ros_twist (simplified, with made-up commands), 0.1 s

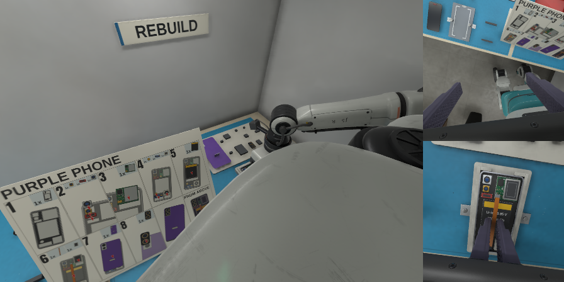R 198 -448 34, -3 1 -100, -39 -92 1, 12. L 329 176 509, 0 0 -100, 0 -100 0, 128. Base. Head -51 44. Camera 122 -64 562, 45 -56 -69, -78 -63 0

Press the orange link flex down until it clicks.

right_twist: {linear: {x: 0.010, y: -0.002, z: 0.043}, angular: {x: 0.00, y: 0.00, z: 0.00}}
right_gripper: {position: 0.012}
left_twist: {linear: {x: 0.000, y: 0.000, z: 0.000}, angular: {x: 0.00, y: 0.00, z: 0.00}}
left_gripper: {position: 0.128}
cmd_vel: {linear: {x: 0.000, y: 0.000}, angular: {z: 0.00}}
head: {pan: 0.00, tilt: 0.00}
